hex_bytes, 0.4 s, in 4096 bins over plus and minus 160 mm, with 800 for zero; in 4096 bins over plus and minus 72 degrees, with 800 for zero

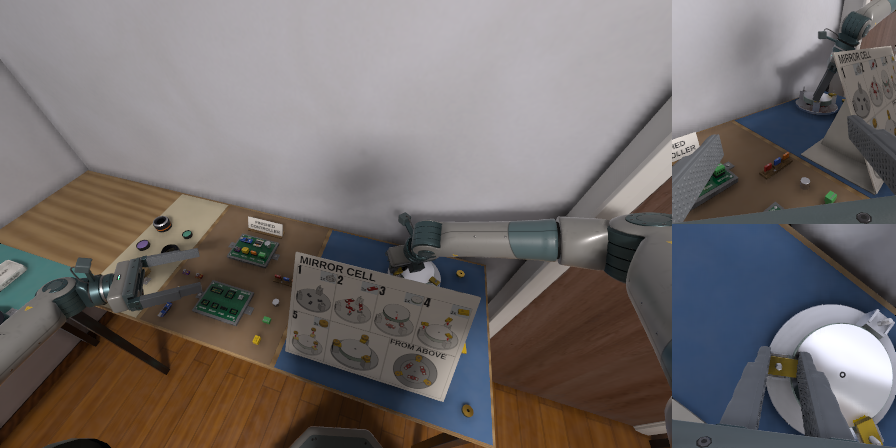R 193 735 482, -7 94 32, 98 0 22, 28. L -354 598 387, 91 16 39, 41 -22 -88, 128. Base. Camera 1569, 0 74 67, 100 0 0

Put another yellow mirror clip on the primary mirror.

80080582080275E7FFFFC800800800800800800000800800800
